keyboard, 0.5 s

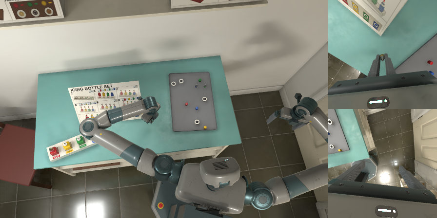R 672 1339 438, 0 100 0, 96 0 -27, 128. L -45 1554 533, 1 100 0, 58 0 82, 17. Base. Camera 1659, 2 93 36, 100 -2 0

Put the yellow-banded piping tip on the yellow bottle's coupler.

L> a120 r13 s21 x17
